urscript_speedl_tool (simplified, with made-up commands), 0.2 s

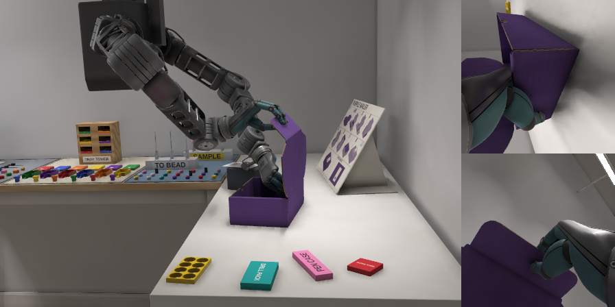R 131 165 1400, 89 35 -31, 33 -94 -11, 0, tips 15 38 124, 22 52 124, 5 52 124, -13 54 122. L 162 391 1519, 76 63 -16, 28 -10 96, 4, tips 12 -33 123, 20 -52 124, 3 -52 124, -12 -51 121. Base. Camera 422, -1 17 99, 100 5 0

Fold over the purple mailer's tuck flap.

right: speedl(in_tool([0.001, -0.094, -0.021, -0.56, 0.01, 0.01]), a=5)
right: rq_move(255)
right: set_thumb([0.000, 0.000, 0.000])
right: set_index([0.000, 0.000, 0.000])
right: set_middle([0.000, 0.000, 0.000])
right: set_ring([0.000, 0.000, 0.000])
left: speedl(in_tool([0.000, 0.000, 0.000, 0.00, 0.00, 0.00]), a=5)
left: rq_move(255)
left: set_thumb([0.000, 0.000, 0.000])
left: set_index([0.000, 0.000, 0.000])
left: set_middle([0.000, 0.000, 0.000])
left: set_ring([0.000, 0.000, 0.000])
set_base([0.000, 0.000, 0.00])
